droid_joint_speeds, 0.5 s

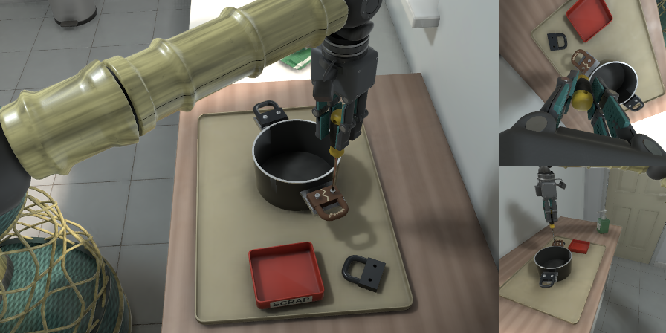R joints 124 19 65 70 123 90 -8, 863 -44 236, 1 -1 -100, -80 61 -2, 27. Torso joints 434. Camera 845 -688 836, -13 67 -73, 99 14 -5

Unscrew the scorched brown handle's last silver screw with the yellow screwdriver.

[-0.12, 0.05, 0.24, 0.01, -0.19, 0.12, -1.89, 0.84, 0.001]
